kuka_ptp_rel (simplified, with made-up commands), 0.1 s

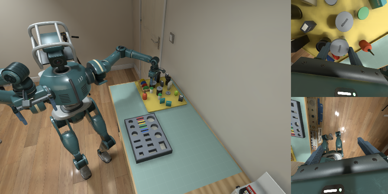R joints 158 40 -120 94 -41 107 -133, 355 -218 455, 0 0 -100, 0 -100 0, 110. L joints 83 117 -89 93 -87 85 -12, 188 655 117, 0 -1 -100, 22 -98 1, 57. Torso joints 382. Base. Camera 1002 -220 984, -54 52 -66, 68 73 2

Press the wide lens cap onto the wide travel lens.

L: PTP_REL {A1 -0.05, A2 0.76, A3 -1.45, A4 -2.58, A5 0.41, A6 -1.30, A7 -3.43}
L: GRIP(45.5)
